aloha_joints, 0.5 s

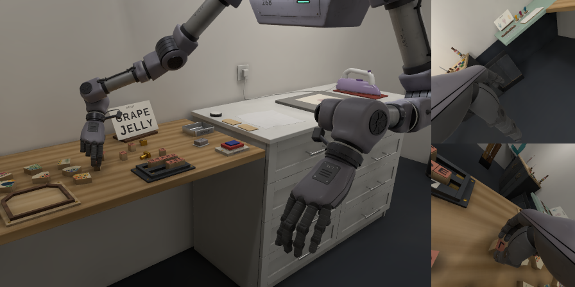R joints 20 36 41 77 -70 -111, 423 -518 34, 13 -5 -99, 42 91 1, 29, tips 15 25 124, 22 69 125, 5 70 125, -11 40 66, -27 38 60. L joints -26 17 125 9 -61 11, 347 327 167, 0 0 -100, -100 0 0, 96, tips 15 12 123, 26 -105 124, 5 -106 125, -16 -106 122, -40 -102 103. Torso joints 647. Base. Camera 830 673 544, -58 -74 -35, -79 61 1
[-0.447, 0.303, 2.180, 0.156, -1.073, 0.195, 1.00, 0.015, 0.012, 0.123, 0.026, -0.105, 0.124, 0.005, -0.106, 0.125, -0.016, -0.106, 0.122, -0.040, -0.102, 0.103, 0.344, 0.628, 0.723, 1.341, -1.217, -1.934, 0.31, 0.015, 0.025, 0.124, 0.022, 0.069, 0.125, 0.005, 0.070, 0.125, -0.011, 0.040, 0.066, -0.027, 0.038, 0.060, 0.647, 0.000, 0.000, 0.000]

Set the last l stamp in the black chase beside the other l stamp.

[-0.448, 0.303, 2.180, 0.156, -1.073, 0.196, 1.00, 0.015, 0.012, 0.123, 0.026, -0.105, 0.124, 0.005, -0.106, 0.125, -0.016, -0.106, 0.122, -0.040, -0.102, 0.103, 0.334, 0.628, 0.736, 1.341, -1.215, -1.928, 0.10, 0.015, 0.026, 0.124, 0.022, 0.065, 0.126, 0.005, 0.062, 0.125, -0.011, 0.040, 0.066, -0.027, 0.038, 0.060, 0.647, 0.000, 0.000, 0.000]
